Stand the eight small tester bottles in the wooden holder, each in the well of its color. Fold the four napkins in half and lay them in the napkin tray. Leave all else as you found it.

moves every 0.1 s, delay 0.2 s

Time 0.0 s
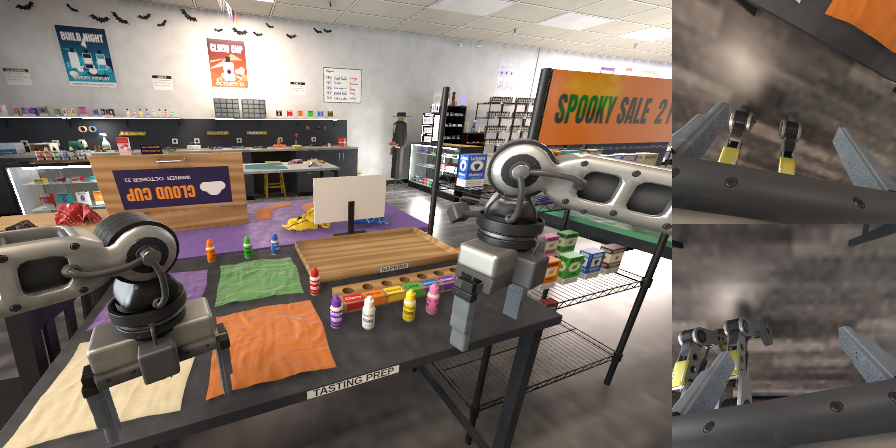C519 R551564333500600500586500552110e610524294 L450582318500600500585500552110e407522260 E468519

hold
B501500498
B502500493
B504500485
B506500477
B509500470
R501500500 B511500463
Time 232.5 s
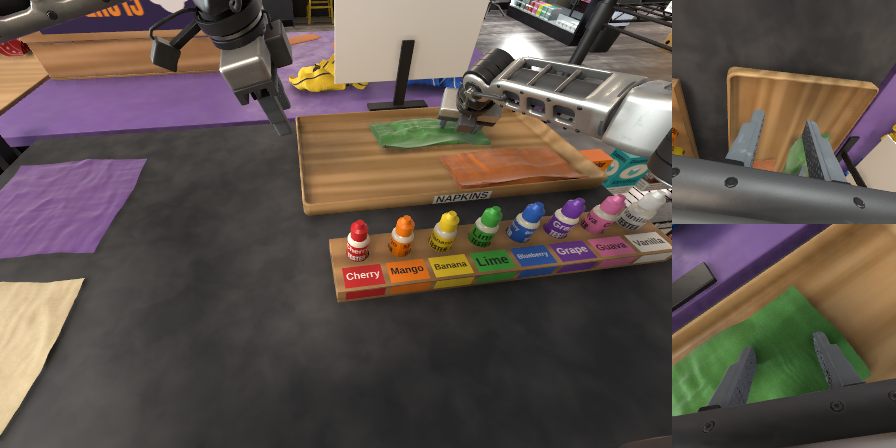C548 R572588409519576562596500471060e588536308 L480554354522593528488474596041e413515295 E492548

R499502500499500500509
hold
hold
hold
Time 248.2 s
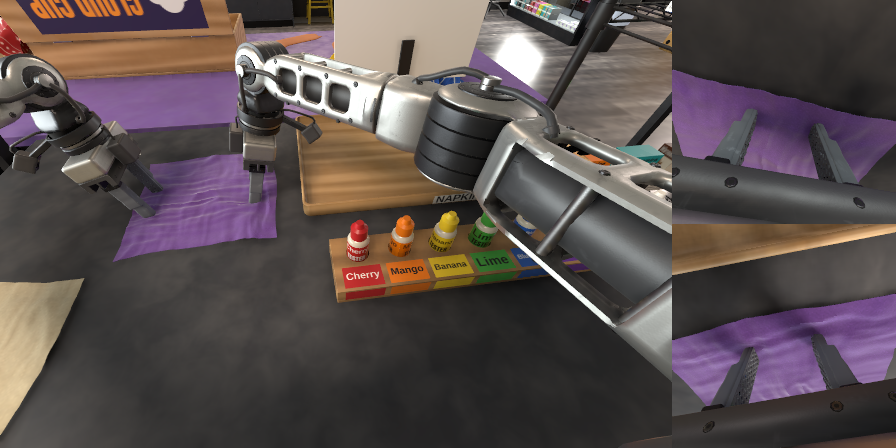C548 R461590356475597495519500402056e531537313 L417590348525597505481500598055e386534275 E492548

hold
hold
hold
R500502500500500500490 L500502500500500500490
R500502500500500500490 L500502500500500500490
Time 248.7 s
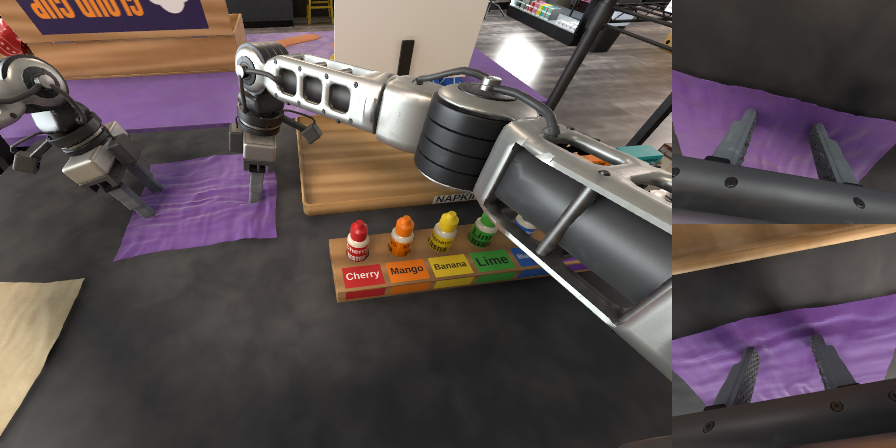C548 R461590356475597495519500402045e531537313 L417590348525597505481500598055e386534275 E492548

R500502500500500500504
hold
R500502500500500500490 L500502500500500500492
R500502500500500500490
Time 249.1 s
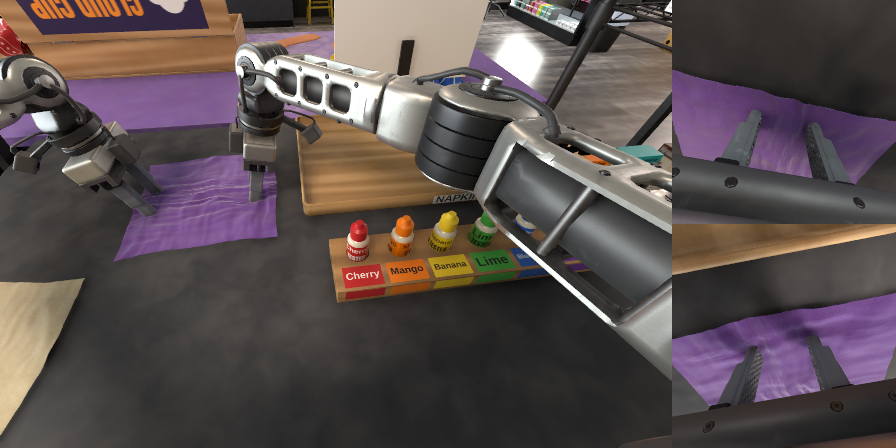C548 R461590356474597495519500402048e531537313 L417590348525597505481500598046e386534275 E492548

R500502501500500500503
L500502501500500500503
hold
L500502500
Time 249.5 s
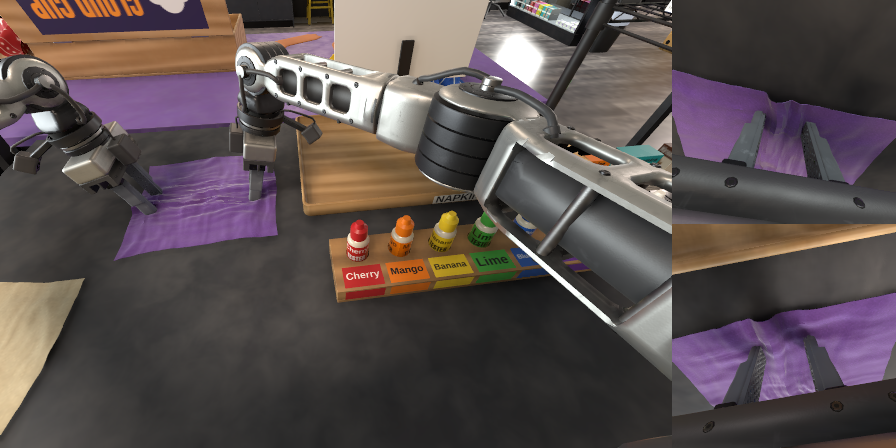C548 R461590356474597495519500402041e531537313 L417590348525597505481500598041e386534275 E492548

hold
R500502500500500500490 L500502500500500500490
R500502500500500500490 L500502500500500500490
L500502500500500500490
R500502501500500500503 L499502500500500500503
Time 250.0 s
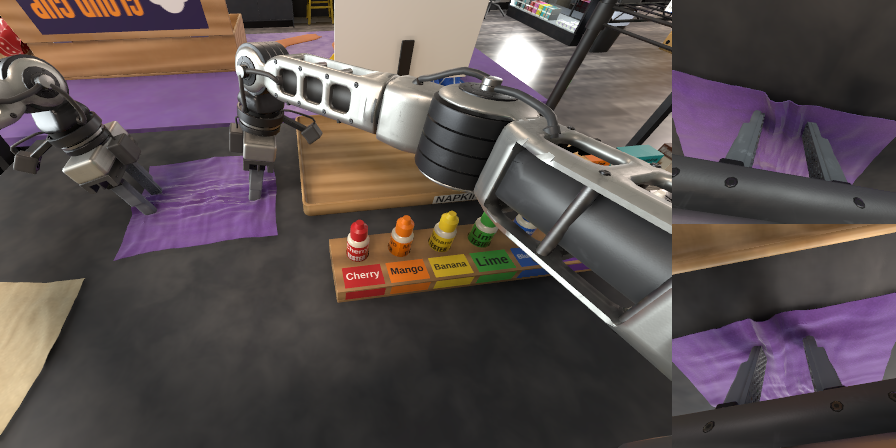C548 R461590356474597495519500402031e531537313 L417590348525597505481500598032e386534275 E492548

R500502501500500500493 L500502500500500500493
R500502500500500500490 L500502500499500500490
hold
R500502500500501500503 L499502500500500500500
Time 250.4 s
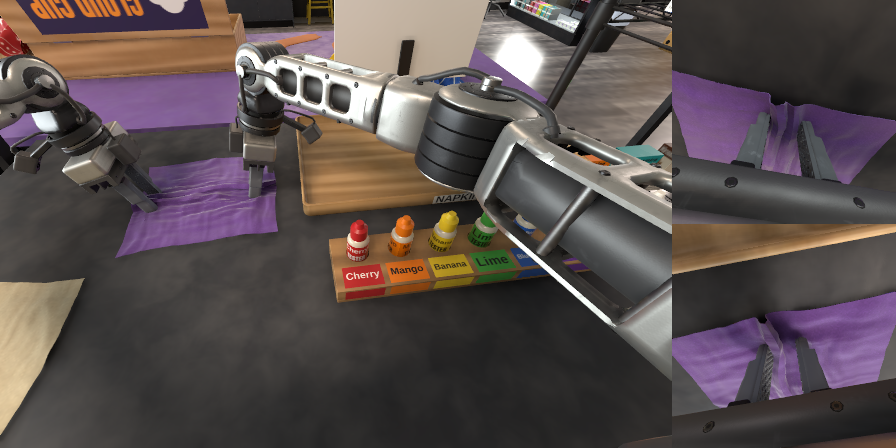C548 R461590356474596495519500402024e531537313 L417590348525597505481500598025e386534276 E492548

L499502500500500500503
R500502500500500499493 L499502500500500500493
R500502500499499499490 L500502500500500500490
R500502500500500500500
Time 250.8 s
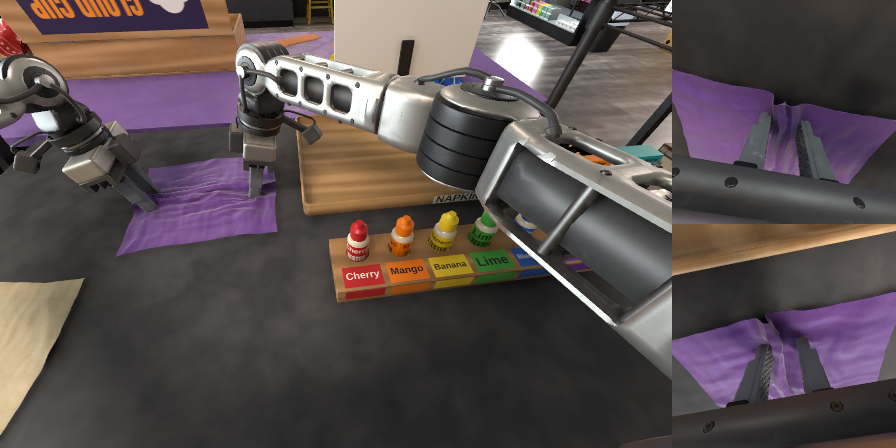C548 R461590356474597495519500402018e531537313 L417590348525597505481500598018e386534275 E492548

hold
R500502500500500500500
R500502500499500500503
R500502500500500500494 L500502500500500500494
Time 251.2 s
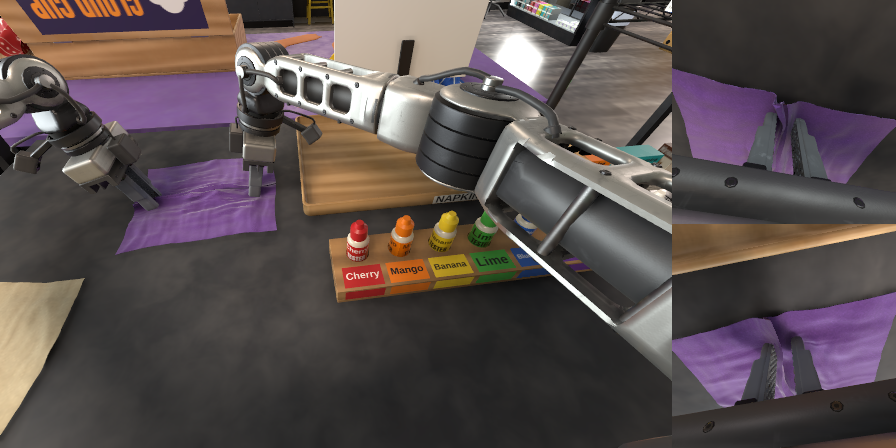C548 R461590356474597495519500402017e531537313 L417590348525597505481500598017e386534275 E492548

R500502500500500500490
hold
R500502501500500500505
hold
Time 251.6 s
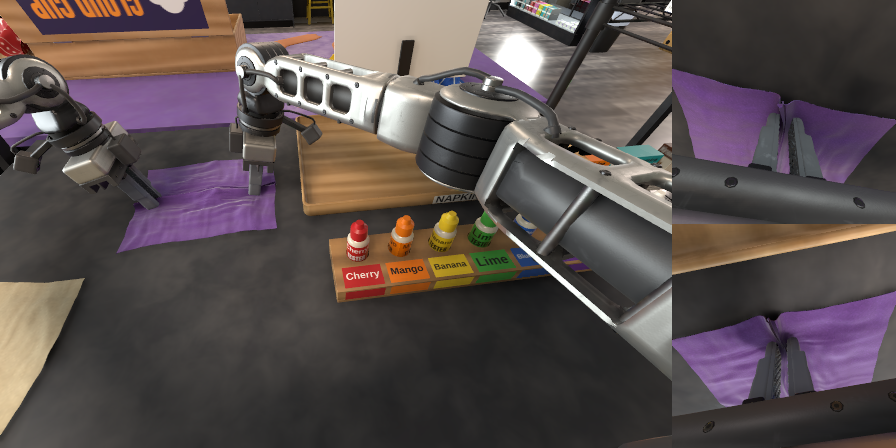C548 R461590356474596495519500402009e531537313 L417590348525597505481499598012e386534275 E492548

hold
R501502500500500499493 L499502500500500500494
R501502500500500499493 L499502500500500500494
R500502500
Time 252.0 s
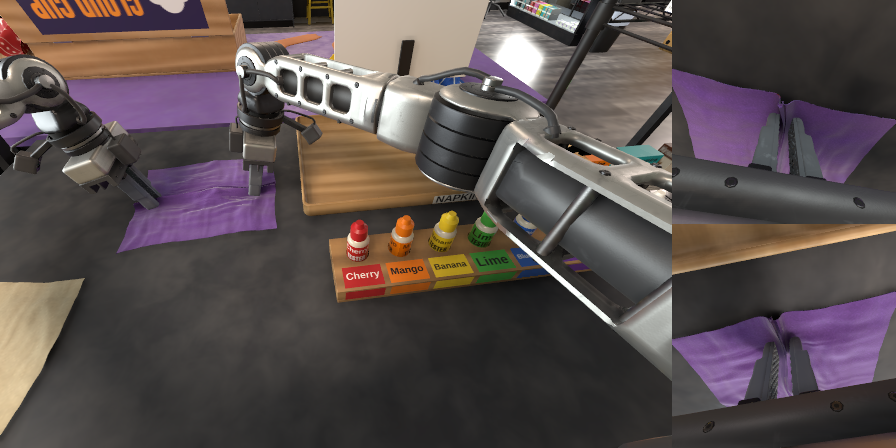C548 R461590356474597495519500402009e531537313 L417590348525597505481499598004e386534275 E492548

R500502500499500500495
hold
R500502500500500500500
hold
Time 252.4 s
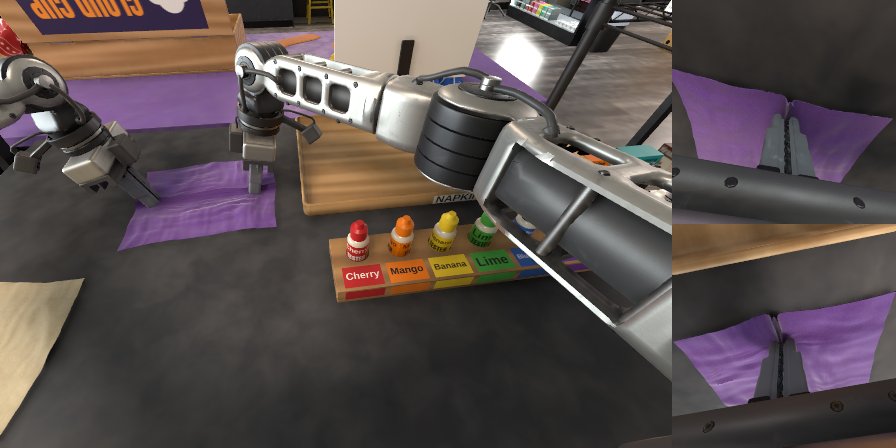C548 R461590356474597495519500402002e530537313 L417590348525597505481499598003e386534275 E492548

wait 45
R500501500 L500501500
R500500500 L500499500
R500497500 L500497500
R500494500 L500494500
R500491500 L500491500
